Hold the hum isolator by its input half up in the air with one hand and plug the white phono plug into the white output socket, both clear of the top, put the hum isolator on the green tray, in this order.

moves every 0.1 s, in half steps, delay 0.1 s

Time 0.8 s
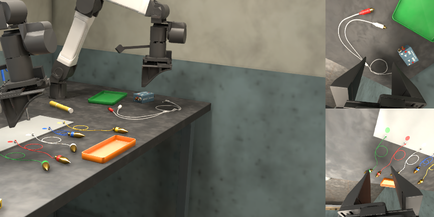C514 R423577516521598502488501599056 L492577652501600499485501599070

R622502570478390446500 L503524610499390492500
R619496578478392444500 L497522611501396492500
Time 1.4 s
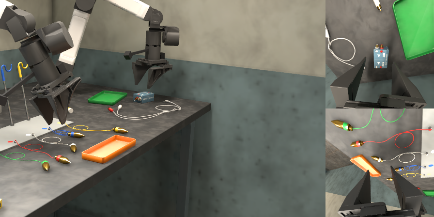C514 R444580533545588515429526565056 L489583675501600500426500567070

R587458626473398434500 L492498523
R578452637473400432500
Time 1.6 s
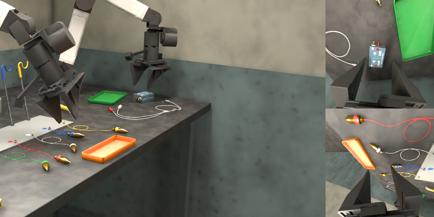C514 R449580541551583521419538546056 L488584678500600500421500561070

R569444644473402428500
R555438647472402426500
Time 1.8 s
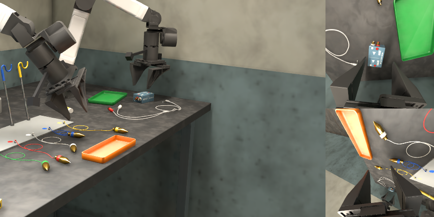C514 R454578550556578529417550525056 L488584678500600500420500560070

R541432651474404424500 L497494506
R530424654476408422500
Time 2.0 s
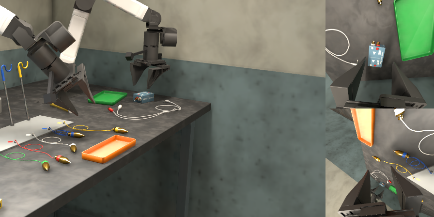C514 R456576561559572537422562503056 L488584678500600500420500560070

R512422654478412422500
R495422653480418424500
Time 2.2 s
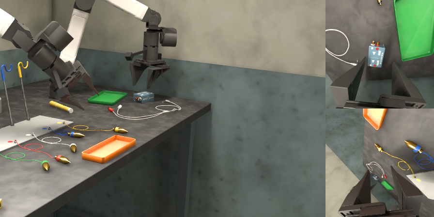C514 R458573571560565546433573484056 L488584678500600500420500560070

R482434637485428433500
R473448613489442449500
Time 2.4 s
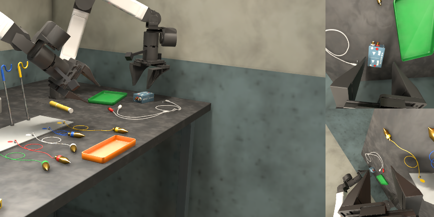C514 R457570582559559555449580469056 L488584678500600500420500560070

R474464581494460464500
R475480553496476480500
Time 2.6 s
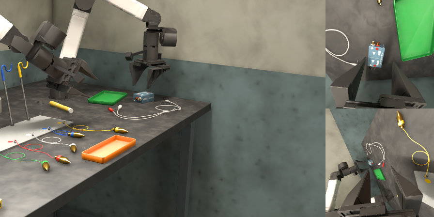C514 R455568590557554561462584461056 L488584678500600500420500560070

R481490530
hold
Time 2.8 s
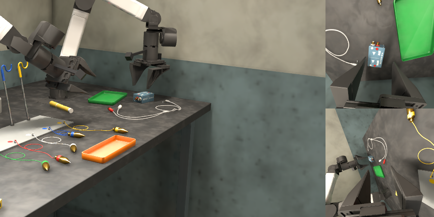C514 R454567594556553564468585458056 L488584678500600500420500560070

hold
hold
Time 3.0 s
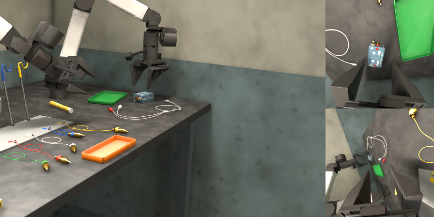C514 R453568595555553564468585458056 L488584678500600500420500560070

L502498502502496496497
L515518484497490494500
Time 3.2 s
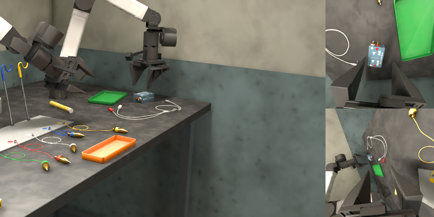C514 R453568595555553564468585457056 L488584678500600500420500560069

L527544467495486492500
L524560461
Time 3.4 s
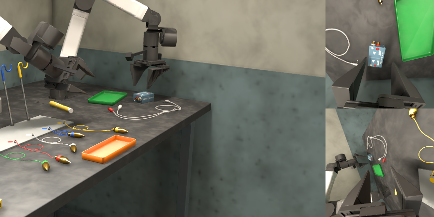C514 R453568595555553564469585458056 L488585678501600500419501559067

L517566466496492496500
L501562474494496503500
